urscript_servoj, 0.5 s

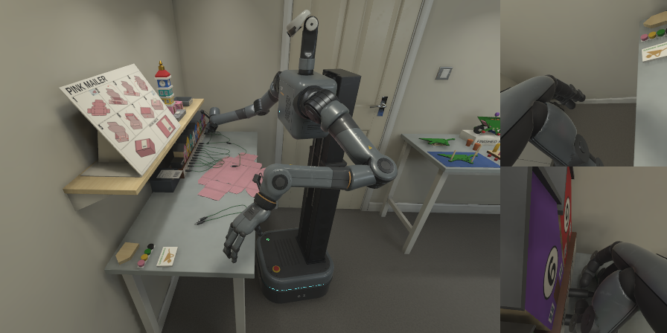R joints 11 47 -7 56 16 -58 123, 507 -711 26, 49 -3 -87, -41 -89 -20, 9, tips 19 28 107, 25 62 109, 6 43 74, -13 40 65. L joints -36 49 23 127 35 -65 37, 386 524 174, 0 0 -100, -88 -47 0, 96, tips 17 13 122, 29 -106 123, 6 -107 125, -18 -107 121. Torso joints 736. Base. Camera 446 1035 743, -13 -85 -51, -99 15 0
servoj([0.1908, 0.8283, -0.1140, 0.9749, 0.2785, -1.0036, 2.1554]) # right
rq_move(232) # right
set_thumb([0.019, 0.028, 0.107]) # right
set_index([0.025, 0.062, 0.109]) # right
set_middle([0.006, 0.043, 0.074]) # right
set_ring([-0.013, 0.040, 0.065]) # right
servoj([-0.6231, 0.8596, 0.3946, 2.2190, 0.6043, -1.1337, 0.6441]) # left
rq_move(0) # left
set_thumb([0.017, 0.013, 0.122]) # left
set_index([0.029, -0.106, 0.123]) # left
set_middle([0.006, -0.107, 0.125]) # left
set_ring([-0.018, -0.107, 0.121]) # left
set_torso([0.736])
set_base([0.000, 0.000, 0.0000])

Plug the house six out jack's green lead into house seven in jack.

servoj([0.0551, 0.8663, -0.0266, 1.1906, 0.2945, -1.1058, 2.1570]) # right
set_thumb([0.017, 0.028, 0.107]) # right
set_index([0.025, 0.064, 0.108]) # right
set_middle([0.006, 0.044, 0.074]) # right
set_ring([-0.013, 0.040, 0.066]) # right
set_base([0.000, 0.000, 0.0005])
